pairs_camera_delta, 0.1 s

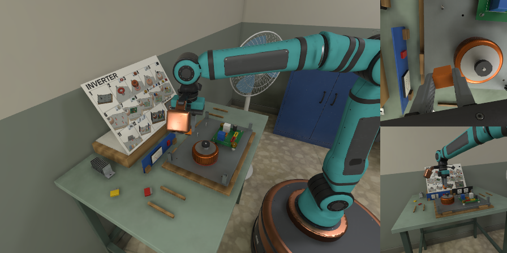R -7 3 713, 0 82 57, 98 12 -17, 27. Base. Camera 1385, -1 -82 -58

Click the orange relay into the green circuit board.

position x=+70 y=-22 z=+31 rotation rx=+0.4 ry=+6.4 rz=+4.0 grip=-13 | base forward=+0 left=+0 turn_left=+0.0
